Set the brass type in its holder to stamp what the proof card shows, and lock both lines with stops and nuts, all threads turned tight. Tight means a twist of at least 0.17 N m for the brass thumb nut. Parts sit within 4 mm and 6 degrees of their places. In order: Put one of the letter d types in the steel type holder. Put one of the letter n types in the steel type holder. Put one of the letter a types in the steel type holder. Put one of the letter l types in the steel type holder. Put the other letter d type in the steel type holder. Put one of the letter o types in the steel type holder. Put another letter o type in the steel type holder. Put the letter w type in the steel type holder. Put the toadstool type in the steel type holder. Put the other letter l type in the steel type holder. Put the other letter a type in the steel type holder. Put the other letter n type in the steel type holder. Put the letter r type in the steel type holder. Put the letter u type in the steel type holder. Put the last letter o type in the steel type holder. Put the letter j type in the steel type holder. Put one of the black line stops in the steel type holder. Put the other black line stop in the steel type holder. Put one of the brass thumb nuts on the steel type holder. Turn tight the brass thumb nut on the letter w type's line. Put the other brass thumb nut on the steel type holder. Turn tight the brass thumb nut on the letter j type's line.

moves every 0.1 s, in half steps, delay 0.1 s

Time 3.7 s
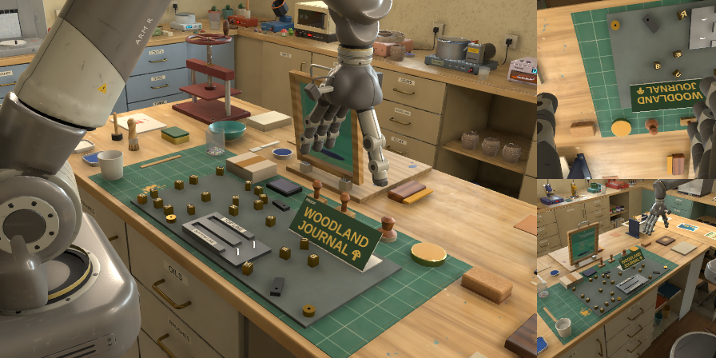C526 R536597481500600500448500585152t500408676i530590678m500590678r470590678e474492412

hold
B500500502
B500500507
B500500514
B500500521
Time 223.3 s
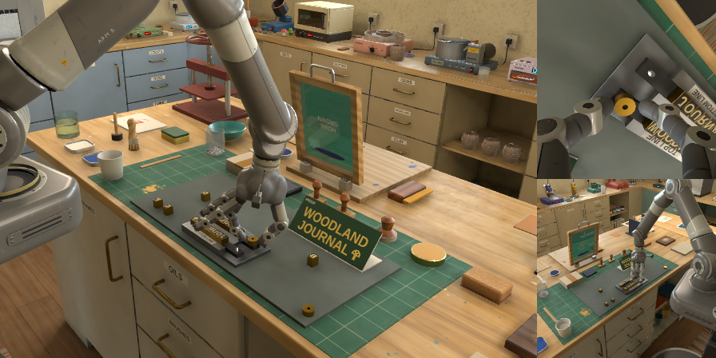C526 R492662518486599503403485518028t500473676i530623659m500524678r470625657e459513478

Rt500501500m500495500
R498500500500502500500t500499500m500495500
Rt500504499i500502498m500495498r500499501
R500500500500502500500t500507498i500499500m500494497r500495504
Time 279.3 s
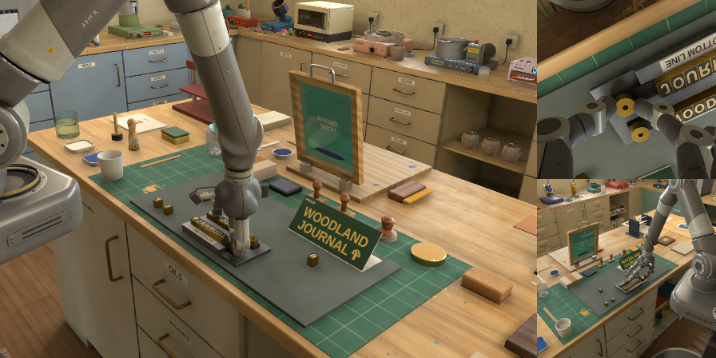C526 R483662510500599514499486599017t500477676i530605672m500518678r470604672e448503479

R498500500500612500500i500495502
R498498500500608498500i500495502m500478491
R498498500500602498500i500495502e448500575
R498500500500594500500
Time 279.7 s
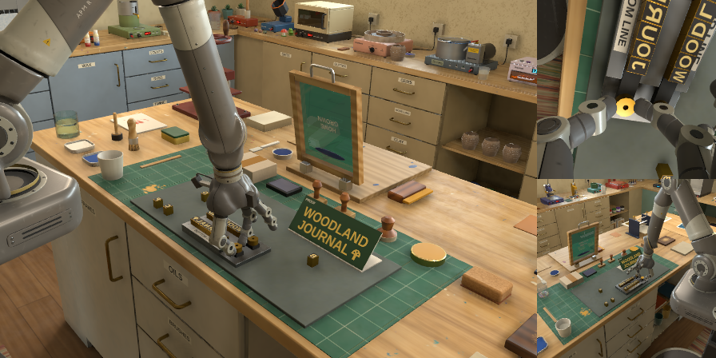C526 R483662510511599510573485566017t500477676i530598675m500518678r470599675e439502493

R498498500500586500500
R500498500498580500500
R500500500498576500500
R500498500498552498500
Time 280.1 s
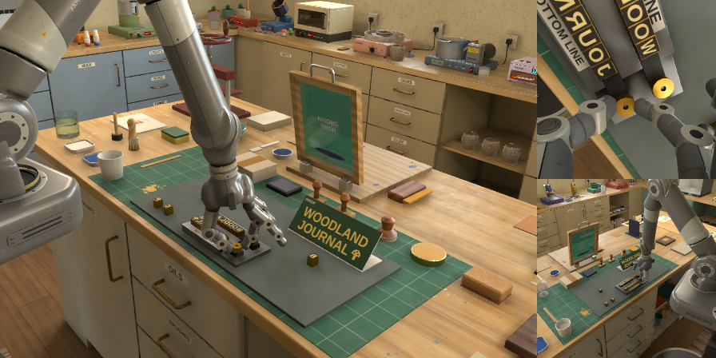C526 R483662510514599501599486508017t500478676i530596676m500518678r470599675e427506510

R500498500500520498500
hold
hold
Rt500510497m500485494
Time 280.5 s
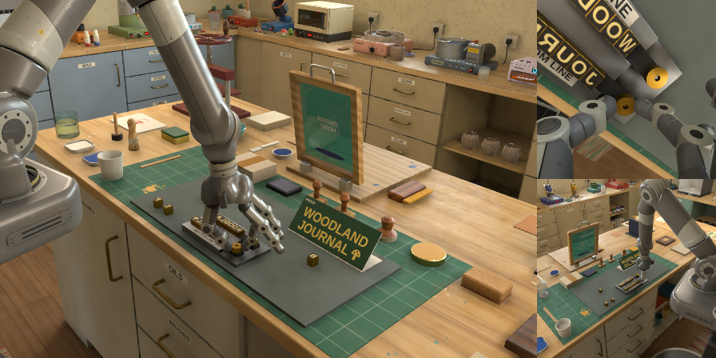C526 R483662510515599499599485492017t500477676i530596676m500518678r470599675e425507512

R500498500500494500500t500502499m500496499
R500496500500474500500t500499500m500501500
R500494498500450500500t500498500m500502500
R500494498500426500500t500497500m500503500
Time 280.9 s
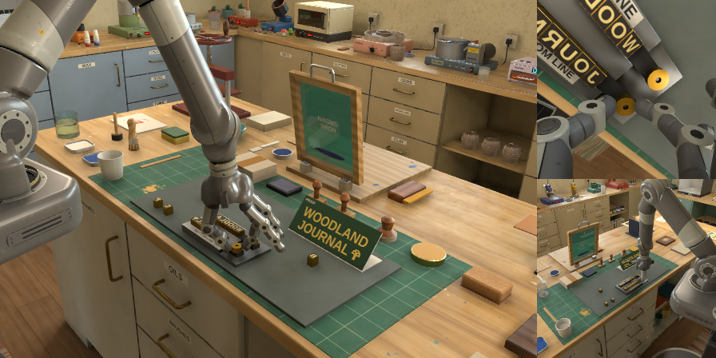C526 R483662510515599501599485506021t500476676i530596676m500520679r470599675e429505507

R500494498500412500500t500496500m500503500
R502496498500406500500m500503499
R502498500502404502500i500507497m500503499r500506497
R500500500502400502500t500501500i500518490r500514491
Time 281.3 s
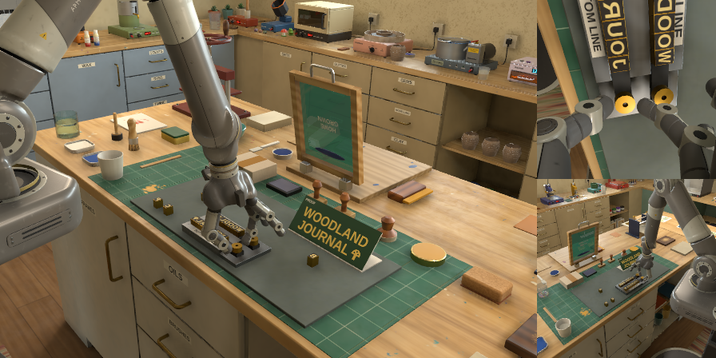C526 R483661510511599509573485566028t500472676i530596676m500523678r470599675e440501490

R500500498500392502500i500520488r500518488
R502500500500386500500i500517488r500516488e537508450
R502500500500384502500i500513490r500512490
R500500500500386502500i500509493r500508493
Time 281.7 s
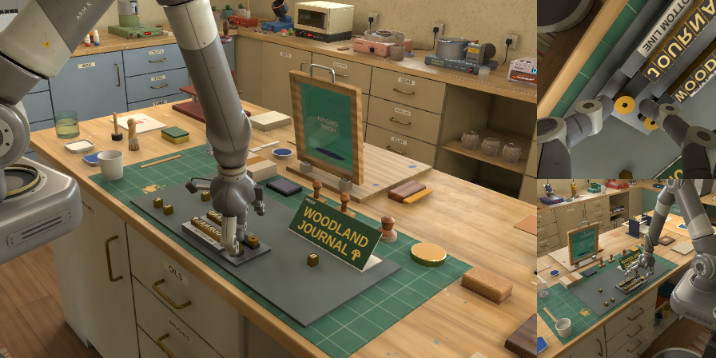C526 R483661510501599514500486599028t500473676i530617663m500525678r470618663e448503478

R502500500500386502500
R502500500500386500500
R500504500500386500500i500501499e523520487
R500506502500392502500
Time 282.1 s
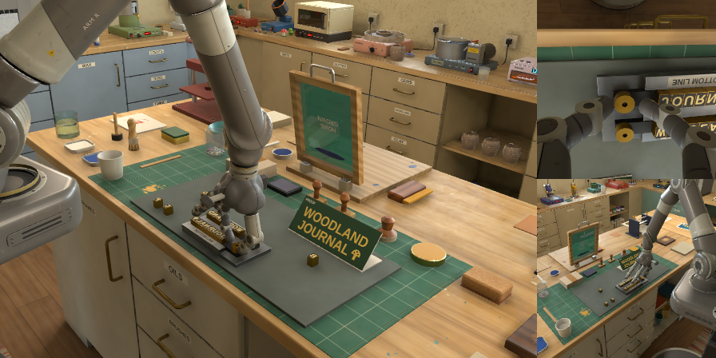C526 R483661510489599509423486563028t500473676i530624658m500525678r470624658e454506473

R500506502500412502500
R500506500500438500500
R500502500500470500500
hold
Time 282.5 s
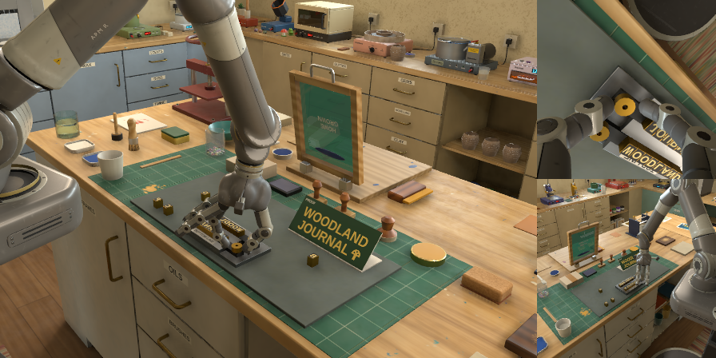C526 R483662510485599501401485509028t500473676i530624657m500525678r470624657e457509472

hold
Rt500502500m500499500r500501499
R498500500500502500500t500506500m500495500
hold
R500500500500502500500t500500499m500495500
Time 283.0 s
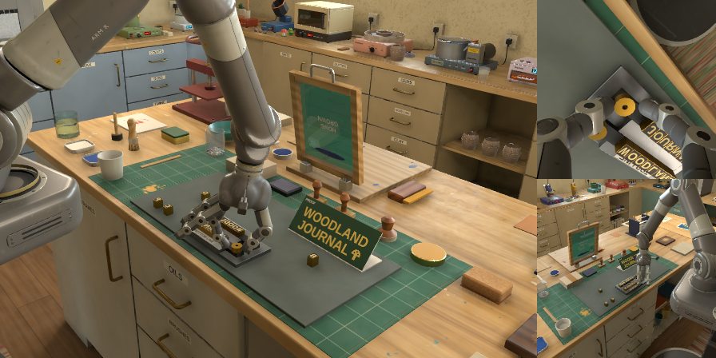C526 R483662510485599501402485509024t500475676i530624657m500523678r470624657e457509472

R498502500500504500500t500499499m500495500
R498502500500508500500m500495500
R500500500500524500500t500505499m500496499r500499501
R500500500500548500500t500508498i500496504m500494497r500496503
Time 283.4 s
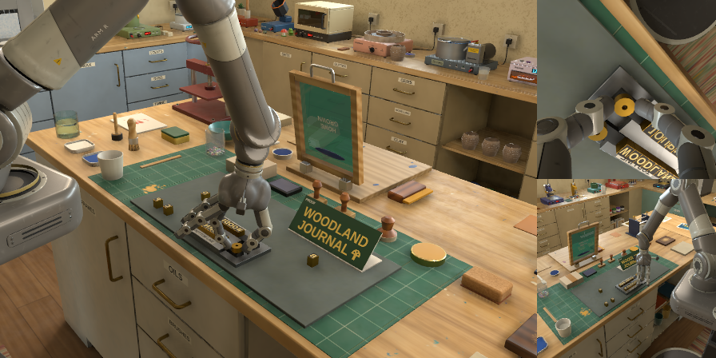C526 R483662510485599502402485514021t500474676i530624657m500518678r470625657e457509472

R498500500500580500500t500509498i500493506m500493497r500495505
R498500500500604500500t500509498i500493506m500491496r500494505e481484513
R498500500500614500500i500494505m500490496r500493506
R498500500500616500500t500509497i500494505m500489495r500492506
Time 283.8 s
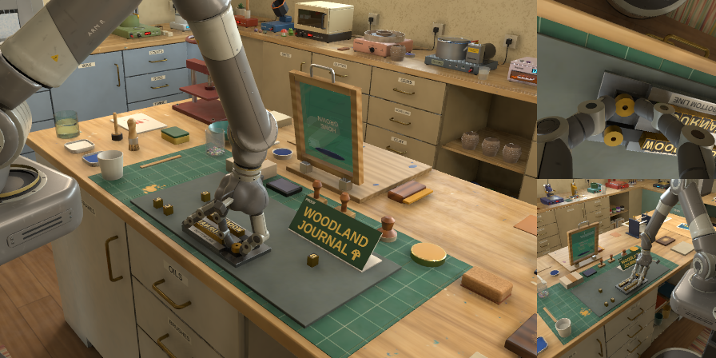C526 R483662510490599510431486571019t500477676i530618663m500519678r470619662e453506474

R498500500500616500500t500510497i500494504m500488496r500492506
R498500500500614500500t500511497i500497502m500486495r500493505
R498498500500614498500t500511496i500498501m500485494r500493504
R498500500500614498500t500511496i500495503m500483493r500495503
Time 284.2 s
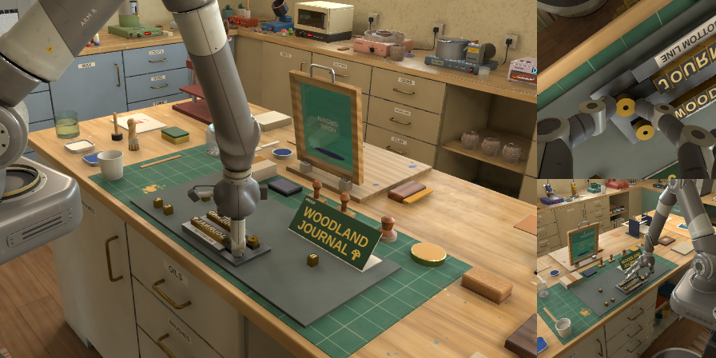C526 R483662510501599514512486598018t500478676i530612667m500519678r470610668e447503481

R498500502500612500500t500512496i500494504m500482493r500494503
R500498502500606500500i500493504m500481492r500493504e452500573
R500500502500598500500t500513495i500493504m500480491r500493504
R500500500500590498500t500514495i500494503m500479491r500493503
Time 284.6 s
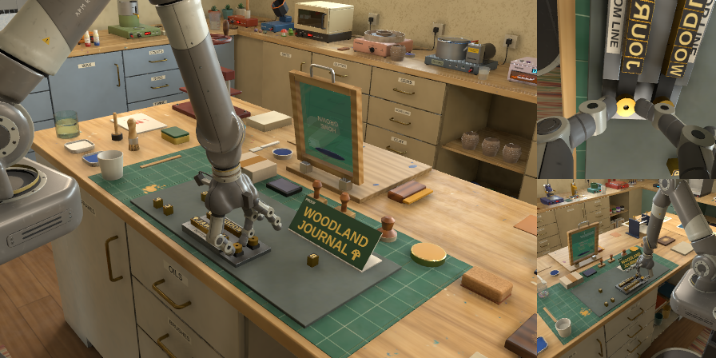C526 R483662510511599509581486557018t500478676i530606671m500519678r470603672e437503495

R500500500498584498500i500493503m500479491r500495503
R500500500498574500500i500494503r500496502
R500498500500560500500i500494503r500497501
R502498500500534498500
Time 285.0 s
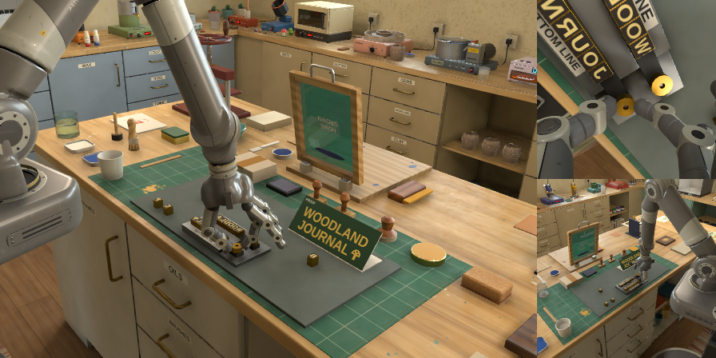C526 R483662510514599500599486501018t500478676i530598675m500519678r470597676e426506511

hold
R500500500
hold
Rt500510496m500485494
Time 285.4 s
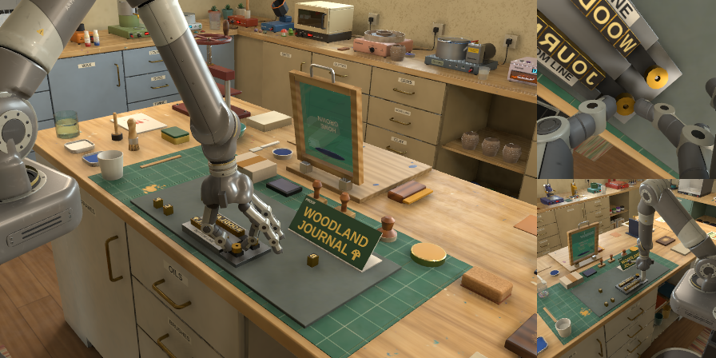C526 R483662510515599499599485493018t500477676i530595676m500519678r470595676e425507512

R500500500500500500500t500503499m500495499
R500500500500490500500t500499500m500501500
R500498498500458500500t500498500m500502500
R500496498500426500500t500496500m500503500
R502496498502410500500
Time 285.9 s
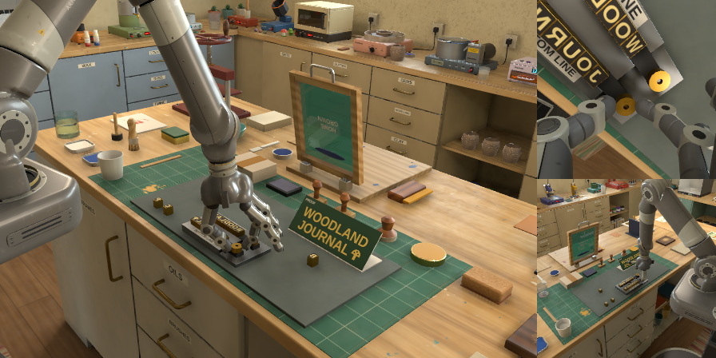C526 R483662510515599501598485515022t500476676i530595676m500521678r470595676e431504504

R502496498502408500500i500502499m500502500r500502499
R502498500500406502500t500499500i500510495m500502500r500510495
R500506500498400504500i500517491r500518490e541504452
R500510500496412504500i500517490r500520488
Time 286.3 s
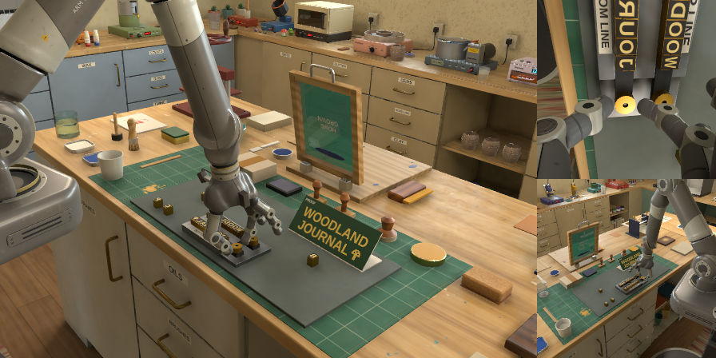C526 R483661510510599510564486576027t500473676i530601674m500523678r470600673e442502489

R502506500498452502500i500516489m500501500r500517489
R500502500i500512491r500512491
R498500500500500500500i500510492r500508494
Rr500505496
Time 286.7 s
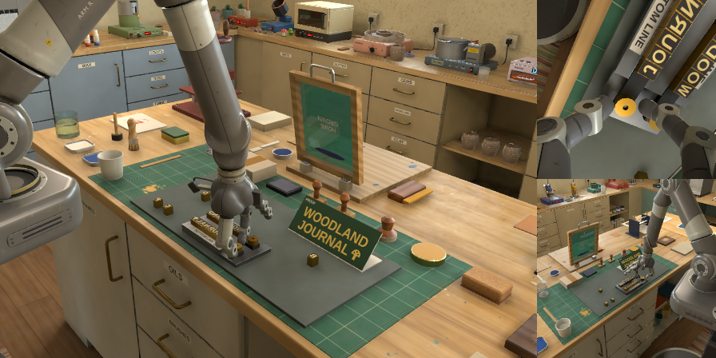C526 R483663510505599511537488592028t500473676i530620661m500524678r470620660e444503487

Ri500503497
Rt500505500m500495500r500501499
hold
Rt500505500m500495500
